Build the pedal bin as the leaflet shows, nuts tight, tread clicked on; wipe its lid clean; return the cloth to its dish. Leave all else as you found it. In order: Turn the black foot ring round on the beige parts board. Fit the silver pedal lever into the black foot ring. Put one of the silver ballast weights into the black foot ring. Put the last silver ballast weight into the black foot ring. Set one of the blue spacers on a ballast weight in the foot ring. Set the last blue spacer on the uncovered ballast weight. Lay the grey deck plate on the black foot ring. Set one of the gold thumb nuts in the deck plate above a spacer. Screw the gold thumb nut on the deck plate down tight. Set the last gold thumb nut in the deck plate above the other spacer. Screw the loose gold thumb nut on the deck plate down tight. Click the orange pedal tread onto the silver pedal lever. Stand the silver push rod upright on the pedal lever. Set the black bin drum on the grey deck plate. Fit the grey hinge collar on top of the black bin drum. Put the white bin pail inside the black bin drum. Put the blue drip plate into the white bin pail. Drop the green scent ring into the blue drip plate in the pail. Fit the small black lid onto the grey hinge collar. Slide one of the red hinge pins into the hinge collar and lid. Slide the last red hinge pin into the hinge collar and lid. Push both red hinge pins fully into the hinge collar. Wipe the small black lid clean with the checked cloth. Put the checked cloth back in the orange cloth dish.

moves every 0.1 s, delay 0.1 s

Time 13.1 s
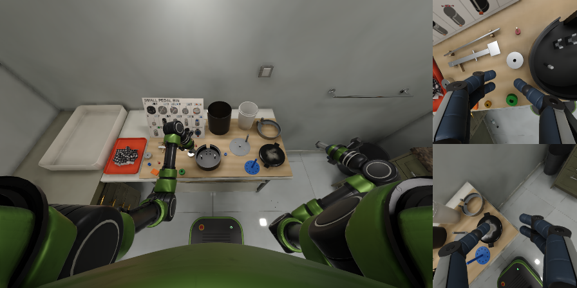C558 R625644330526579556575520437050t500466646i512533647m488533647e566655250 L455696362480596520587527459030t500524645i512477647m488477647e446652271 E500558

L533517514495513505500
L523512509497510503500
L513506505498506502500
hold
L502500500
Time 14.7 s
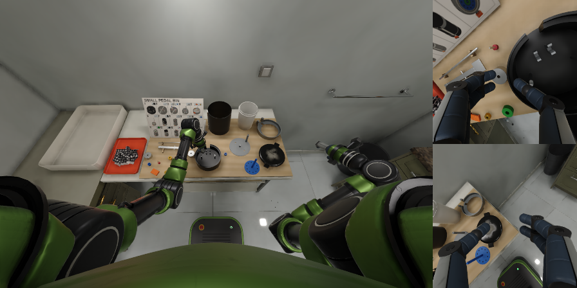C558 R625644330525579556576520438050t500466646i512533647m488533647e566655250 L467702367476596517577529443030t500524645i512477647m488477647e452647282 E500558

L505513509501500500500
L506518510
L505522508
L504523505
L502521502
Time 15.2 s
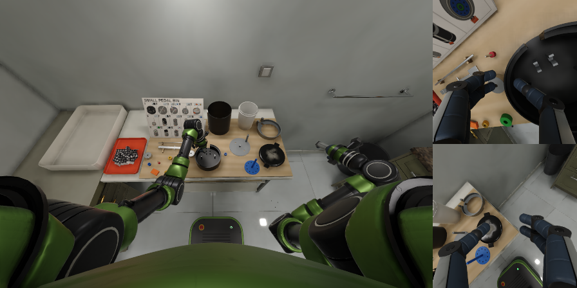C558 R625644330525579556576520438050t500466646i512533647m488533647e566655250 L469708371476596517577530444030t500524645i512477647m488477647e453645285 E500558

L500518500
hold
L499506499
hold
hold
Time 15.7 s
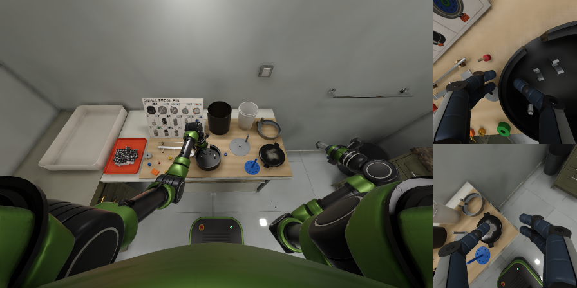C558 R625644330525579556576520438050t500466646i512533647m488533647e566655250 L470714371476596518577530444030t500524645i512477647m488477647e453645287 E500558

hold
L499499499
Lt500496500i500505499m500505499
Lt500495500i500506499m500506499
Li500506500m500506500
Lt500495500i500505500m500505500
Lt500495500i500504500m500504500
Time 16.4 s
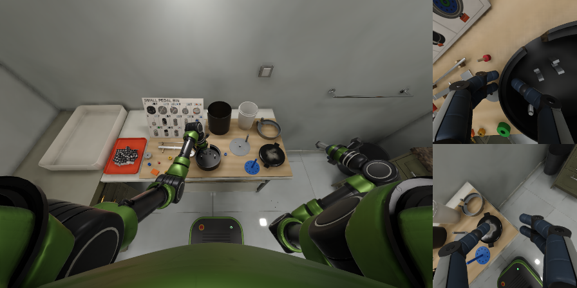C558 R625644330525579556576520438050t500466646i512533647m488533647e566655250 L470714371476596518577530444020t500519645i512482647m488482647e453645287 E500558

Lt500495500i500505500m500505500
Lt500495500i500505500m500505500
Lt500495500i500505500m500505500
Lt500495500i500505500m500505500
Lt500501500i500505500m500505500
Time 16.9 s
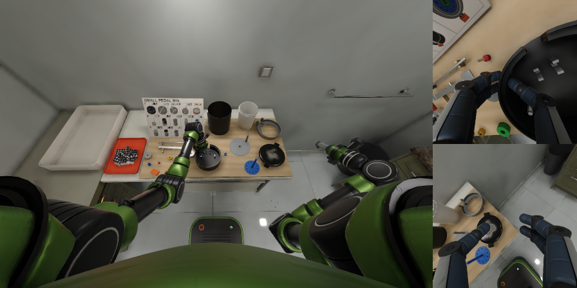C558 R625644330525579556576520438050t500466646i512533647m488533647e566655250 L470714371476596518577530444007t500512646i512489647m488489647e453645287 E500558

Lt500497499i500503499m500503499
Lt500489495i500507496m500507496
Lt500481491i500511494m500511494
Lt500480490i500513494m500513494
Lt500482491i500514494
Lm500514494
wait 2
L503499503500507500500
L506498507500514500500
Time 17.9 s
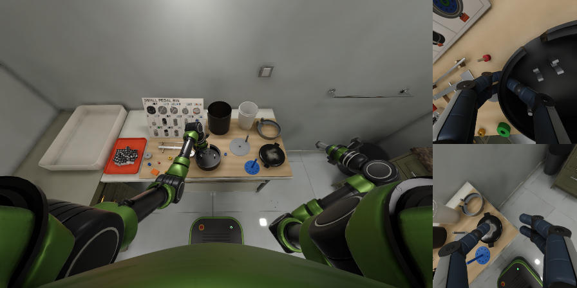C558 R625644330525579556576520438050t500466646i512533647m488533647e566655250 L470714371476596518577529444003t500510645i512490646m488490646e453645287 E500558

L510498510500521500500
L512498511500524500500
L513499510500526500500
L514499510500526500500
L515499509500527500500
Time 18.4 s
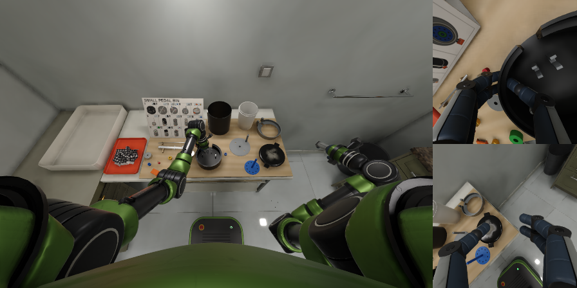C558 R625644330525579556576520438050t500466646i512533647m488533647e566655250 L473714375481596523561530426003t500510645i512489647m488491646e455642291 E500558

L516499508500527500500t500483492i500516493m500512495
L516499506500527500500
L516499505500527500500
L517499503500527500500i500518492m500511495
L517498503500527500500
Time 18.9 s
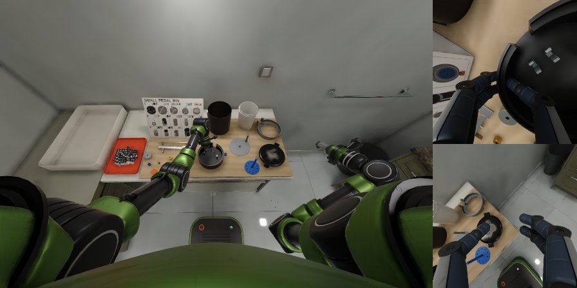C558 R625644329525579556576520438050t500466646i512533647m488533647e565655250 L480714379491596528531530410003t500510645i512488647m488492646e458638297 E500558

L517499501500527500500
L517498501500527500500
L517498499500527500500
L517499497500527500500
L517498497500527500500t500484492i500519490
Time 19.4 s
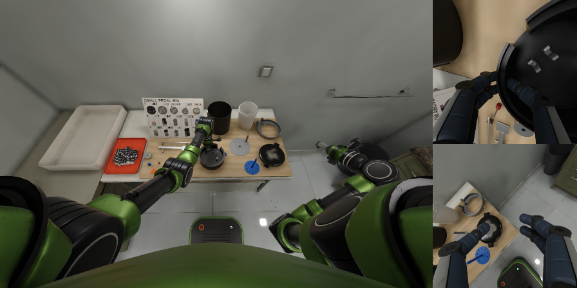C558 R625644329525579556575520438050t500466646i512533647m488533647e565655250 L487714380501596529498529404003t500510645i512487647m488492646e462635300 E500558

L517498496500527500500
L516499494500527500500
L515499493500527500500
L515499491501528500500
L515498491501527500500
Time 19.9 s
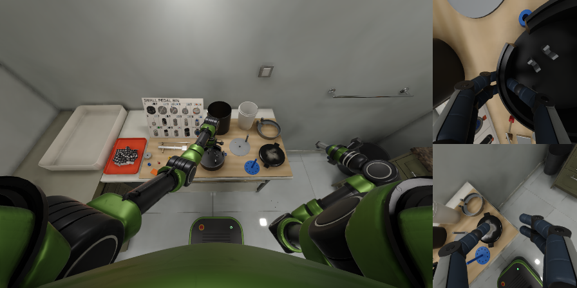C558 R625644329525579556575520438050t500466646i512533647m488533647e565655250 L494714379512596527465529411003t500510644i512487647m488492645e465633301 E500558

L514499490501527500500
L513499489500527500500i500521491m500509496
L512499487500527500500
L512499487500528500500
L511499486501528500500
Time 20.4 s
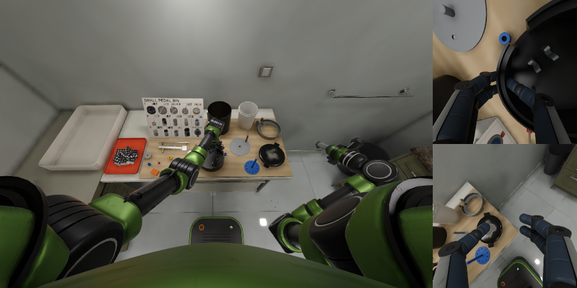C558 R625644330525579556575520438050t500466646i512533647m488533647e565655250 L500714375521596521436530429003t500510644i512487647m488492645e468634298 E500558

L510498485501527500500
L508499484501527500500
L508498484500527500500
L507499483500527500500
L505499483500527500500
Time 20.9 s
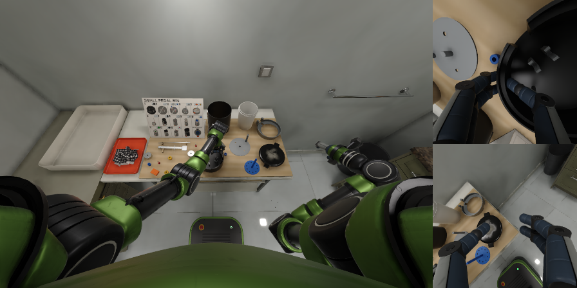C558 R625644330525579556575520438050t500466646i512533647m488533647e565655250 L505714370527595513415530457003t500510644i512487647m488492645e468638293 E500558

L504499483501527500500
L503499482501527500500
L501499482501527500500
L500499482500527500500
L499499482500528500500t500485493i500521489
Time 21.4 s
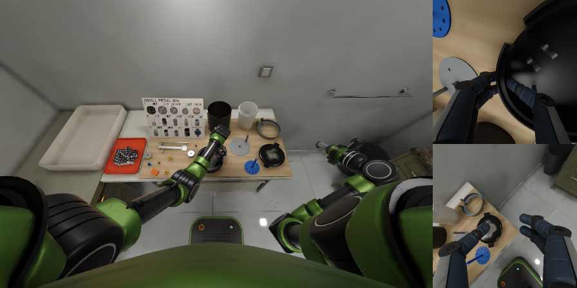C558 R625644330525579556575520438050t500466646i512533647m488533647e565655250 L507714363530595503405530489004t500510644i512487647m488492645e468641287 E500558

L498499482500528500500
L496499482501527500500
L495499482501527500500
L495499483501526499500
L494499485500523499500
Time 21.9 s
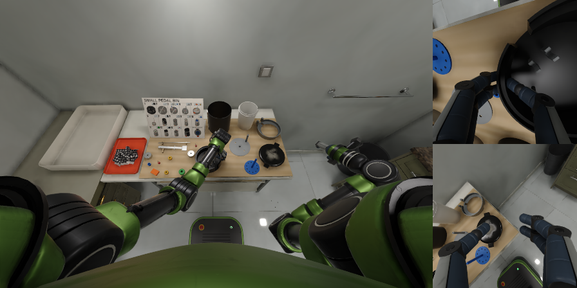C558 R625644330525579556576520438050t500466646i512533647m488533647e565655250 L507714356528596492407529524003t500510644i512487647m488492645e465645281 E500558

L495499490500517499500
hold
hold
hold
hold
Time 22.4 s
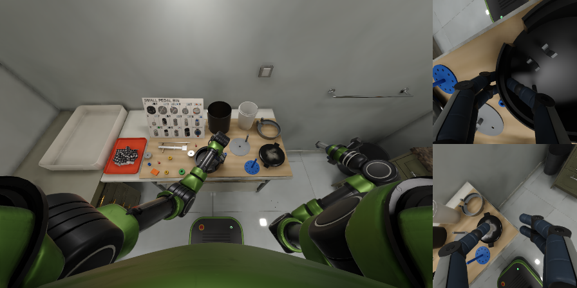C558 R625644330525579556576520438050t500466646i512533647m488533647e565655250 L505714352527595486414530542004t500510644i512487647m488492645e464647277 E500558

hold
Lt500488495i500517492m500506497
Lt500496498i500506498m500502499
Lt500501500i500499500m500499500
Lt500502500i500498500m500498500
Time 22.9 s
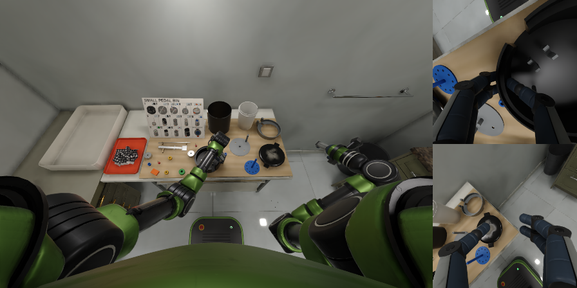C558 R625644330525579556576520438050t500466646i512533647m488533647e565655250 L505714352527595486415530543004t500510645i512487647m488492646e464648277 E500558

Lt500503500i500497500m500497500
Lt500504500i500496500m500496500
Lt500510500i500492499m500489500
Li500494500m500490501
Li500497500
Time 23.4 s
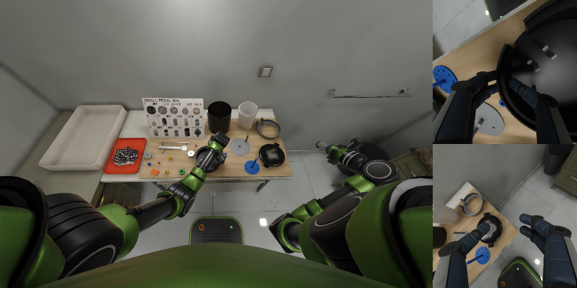C558 R625644330525579556576520438050t500466646i512533647m488533647e565655250 L505714352527595486415530543015t500516645i512481647m488486646e463648277 E500558

Lt500503501
hold
Lm500499500
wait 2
L499499499500495500500
L499499498501490501500
L499500498501486501500
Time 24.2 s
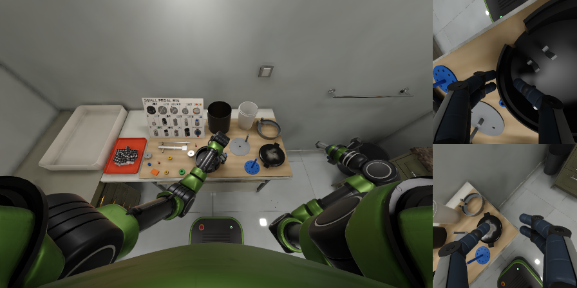C558 R625644330525579556576520438050t500466646i512533647m488533647e565655250 L505714352527595486415530542028t500523646i512478647m488478647e463648277 E500558

L499500498501484501500
L499500498500484500500
L499500498500485500500
hold
hold
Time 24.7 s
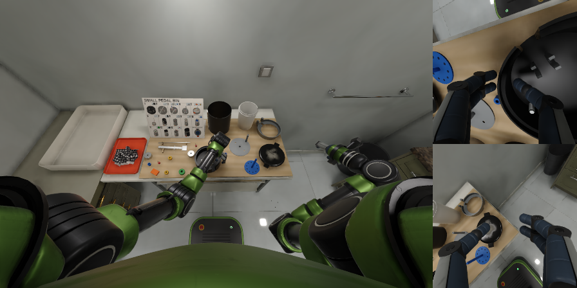C558 R625644330525579556575520438050t500466646i512533647m488533647e565655250 L505714352528596493408529525028t500523646i512478647m488478647e464648277 E500558

L499499499500498500500
hold
hold
hold
Lt500494500i500506500m500505500
hold
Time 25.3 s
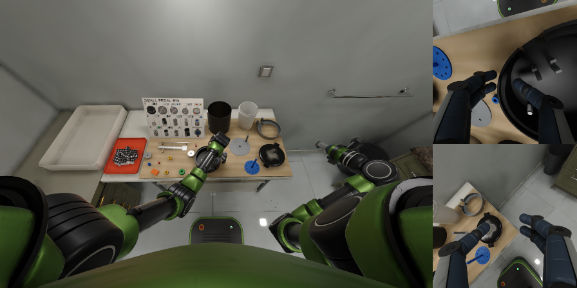C558 R625644330525579556576520438050t500466646i512533647m488533647e565655250 L505714352528596494406529520028t500523646i512478647m488478647e464648277 E500558

Lt500494500i500506500m500505500
Lt500494500i500506500m500505500
Lt500494500i500506500m500505500
Lt500494500i500506500m500505500
Lt500494500i500506500m500505500
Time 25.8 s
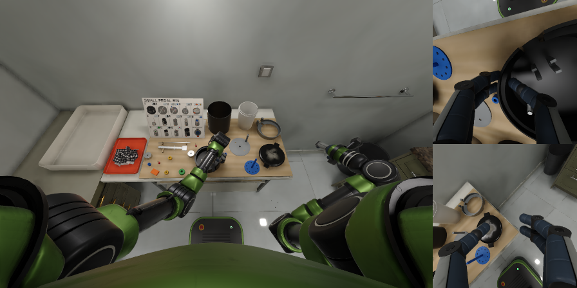C558 R625644330525579556576520438050t500466646i512533647m488533647e565655250 L505714352528596494406529520010t500514646i512487647m488486647e464648277 E500558

Lt500494500i500501500m500505500
Lt500499499i500501499m500505500
Lt500489494i500511495m500508496
Lt500479488i500520491m500516492
Lt500471482i500525487m500522488
hold
